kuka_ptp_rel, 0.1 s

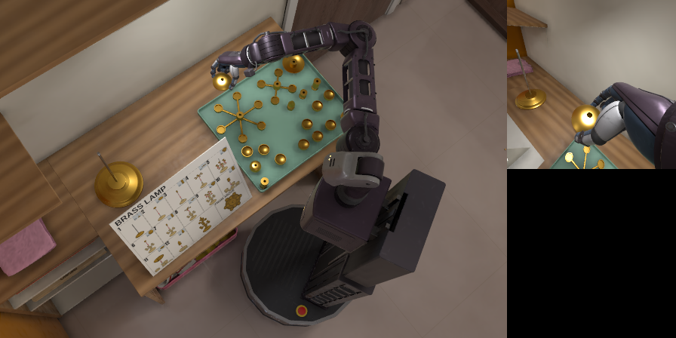R joints 98 72 -84 118 78 -63 68, 496 -213 367, 6 42 -91, 99 -16 0, 33, tips 13 7 105, 12 69 105, 5 38 53, -8 36 47, -18 35 43. Torso joints 678. Base. Camera 187 418 1688, 8 -31 -95, -90 -43 6

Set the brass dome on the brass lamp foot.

PTP_REL {A1 0.06, A2 0.10, A3 0.04, A4 0.20, A5 -0.02, A6 -0.07, A7 0.11}
GRIP(17.9)
SET_base({forward 11.9, left 14.9, turn_left 3.38})
